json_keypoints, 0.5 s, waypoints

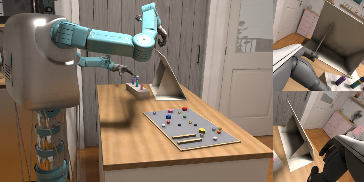R 559 -201 322, 0 17 -98, 100 3 0, 20, tips 17 22 107, 17 71 108, 7 43 74. L 635 193 95, -8 -92 -37, -99 4 12, 96, tips 15 12 123, 21 -106 124, 4 -106 125. Base. Camera -360 -1256 463, 57 77 -27, 81 -59 2
{"right": {"points": [559.2, -221.9, 440.3, 538.6, -201.8, 322.1, 579.0, -200.5, 322.2], "thumb": [16.9, 21.9, 106.7], "index": [16.8, 71.3, 107.6], "middle": [6.6, 43.5, 73.7]}, "left": {"points": [645.1, 304.3, 139.0, 577.5, 195.7, 101.5, 692.6, 190.8, 87.5], "thumb": [15.2, 12.0, 123.1], "index": [21.2, -105.6, 124.2], "middle": [4.1, -106.2, 125.3]}, "base": [0.0, 0.0, 0.000]}

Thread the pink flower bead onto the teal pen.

{"right": {"points": [535.7, -367.2, 429.2, 512.2, -350.3, 311.0, 552.2, -343.2, 311.0], "index": [17.4, 71.7, 107.5], "middle": [6.6, 43.6, 73.5]}, "left": {"points": [645.1, 304.4, 138.9, 577.5, 195.9, 101.4, 692.5, 191.1, 87.3], "thumb": [15.1, 11.9, 123.1]}, "base": [-0.3, -0.1, 0.000]}
